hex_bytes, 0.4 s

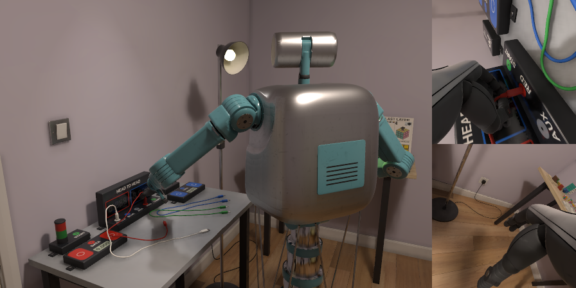R 500 669 1598, 0 100 0, -38 0 92, 96, tips 15 -12 123, 21 106 124, 4 106 125. L -348 599 1467, -76 63 15, -21 -3 -98, 0, tips 17 -42 104, 20 -49 106, 7 -45 62. Base. Camera 657, 0 23 97, 100 1 0

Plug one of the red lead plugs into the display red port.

8008008008008008000008008008008008008008008008007F27FB7F0800800800FFF7FC7FA80C7F77F8810800800800800800800
